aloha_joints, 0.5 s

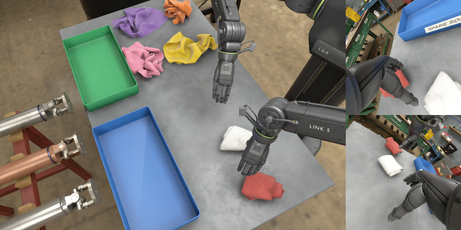R joints 104 88 -119 141 63 -46 26, 375 -240 930, 0 0 -100, 82 57 0, 81, tips 13 -11 103, 18 89 104, 4 89 106, -10 89 102, -24 88 86. L joints 104 6 -116 89 79 -71 106, 521 -35 923, -20 -7 -98, -92 -32 21, 81, tips 12 10 103, 18 -88 104, 3 -89 105, -11 -90 103, -23 -84 88. Torso joints 708. Base. Camera 853 2 1679, -32 -36 -88, -70 71 -3
[1.809, 0.105, -2.029, 1.561, 1.376, -1.235, 1.850, 1.00, 0.012, 0.010, 0.103, 0.018, -0.088, 0.104, 0.003, -0.089, 0.105, -0.011, -0.090, 0.103, -0.023, -0.084, 0.088, 1.816, 1.542, -2.076, 2.455, 1.105, -0.799, 0.446, 1.00, 0.013, -0.011, 0.103, 0.018, 0.089, 0.104, 0.004, 0.089, 0.106, -0.010, 0.089, 0.102, -0.024, 0.088, 0.086, 0.708, 0.000, 0.000, 0.000]

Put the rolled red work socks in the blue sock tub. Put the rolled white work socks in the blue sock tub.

[1.865, 0.190, -2.116, 1.667, 1.270, -1.226, 1.962, 1.00, 0.012, 0.011, 0.103, 0.018, -0.089, 0.104, 0.003, -0.089, 0.106, -0.011, -0.091, 0.103, -0.024, -0.088, 0.085, 1.770, 1.144, -2.044, 2.417, 0.854, -0.883, 0.985, 1.00, 0.013, -0.011, 0.104, 0.017, 0.089, 0.104, 0.004, 0.089, 0.106, -0.010, 0.089, 0.102, -0.024, 0.088, 0.086, 0.708, 0.000, 0.000, 0.000]
